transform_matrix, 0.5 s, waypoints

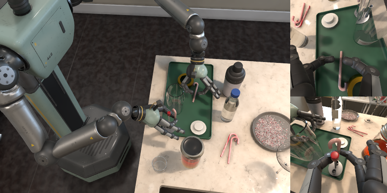R 645 -29 107, 72 44 -54, 57 -81 11, 3, tips 0 -12 144, 23 79 145, 0 9 147, -23 79 145. L 683 151 42, 20 -59 -79, -98 -10 -17, 18, tips 0 19 129, 23 -103 129, 0 -17 130, -23 -103 129. Camera 823 -532 1160, -27 45 -85, 91 40 -7
right matrix: 0.389 0.573 0.721 0.645 0.386 -0.812 0.437 -0.029 0.836 0.108 -0.537 0.107; gripper: 0.003; thumb: 0.000 -0.012 0.144; index: 0.023 0.079 0.145; middle: 0.000 0.009 0.147; ring: -0.023 0.079 0.145
left matrix: -0.023 -0.979 0.201 0.683 -0.804 -0.101 -0.586 0.151 0.594 -0.175 -0.785 0.042; gripper: 0.018; thumb: 0.000 0.019 0.129; index: 0.023 -0.103 0.129; middle: 0.000 -0.017 0.130; ring: -0.023 -0.103 0.129

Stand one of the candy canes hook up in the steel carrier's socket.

right matrix: 0.389 0.574 0.720 0.636 0.386 -0.812 0.438 -0.032 0.836 0.107 -0.538 0.102; gripper: 0.000; thumb: 0.000 -0.005 0.142; index: 0.023 0.078 0.145; middle: 0.000 -0.004 0.141; ring: -0.023 0.078 0.145
left index: 0.023 -0.103 0.130; middle: 0.000 -0.016 0.130; ring: -0.023 -0.102 0.129
